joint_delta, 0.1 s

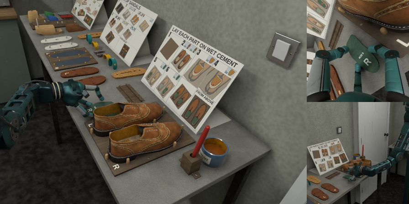R joints 6 20 61 -90 -66 -81, 542 -245 928, 22 -69 -69, -21 66 -72, 58, tips 0 -35 152, 33 19 153, -33 19 153. Torso joints 790. Base. Camera -250 -236 1521, 77 -24 -59, -24 -97 9

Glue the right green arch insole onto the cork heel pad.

R500490548516499460485t500500500i493496498m507496498 B500500500
